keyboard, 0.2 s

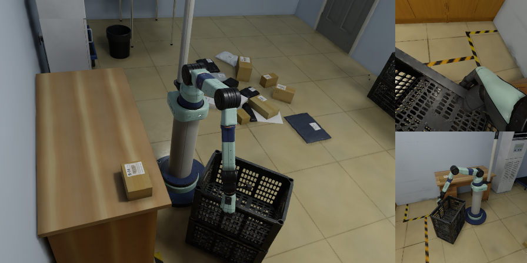R 377 1395 948, 41 88 24, -25 36 -90, 6, tips 15 31 122, 20 52 125, 3 53 125, -12 51 121, -28 49 109. Camera 1925, 9 67 74, 99 -13 0

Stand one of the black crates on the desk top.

> r27 e3 x6
